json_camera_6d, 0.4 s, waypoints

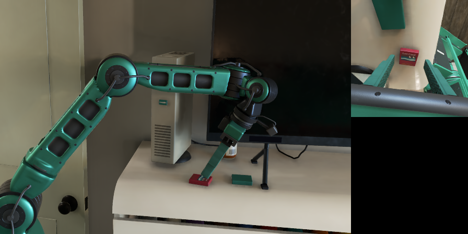R 101 149 1163, -47 81 36, -32 22 -92, 73. Camera 478, 3 -97 -25
{"arm": {"position": [0.101, 0.149, 1.163], "rotation": [0.822, 0.549, -0.149, -0.316, 0.223, -0.922], "gripper": 0.073}}

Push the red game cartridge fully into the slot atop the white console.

{"arm": {"position": [0.094, 0.179, 1.175], "rotation": [0.823, 0.545, -0.158, -0.324, 0.222, -0.920], "gripper": 0.073}}
